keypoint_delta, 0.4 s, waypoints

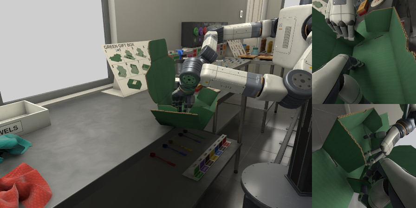R 126 300 977, -52 84 12, -25 -1 -97, 0, tips 17 36 106, 20 50 107, 6 45 63, -10 42 56, -22 42 51. L 115 334 826, -2 100 1, 9 1 -100, 96, tips 14 9 122, 22 -101 126, 4 -111 124, -13 -107 122, -28 -105 102. Base. Camera 348, -1 33 94, 100 2 0

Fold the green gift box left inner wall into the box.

R499508499503501501503501501t502511495i502490493m500500500r500500500l500500500 L497517498504498506505502486t501492502i499505501m500510503r500500500l500500500 B500500500
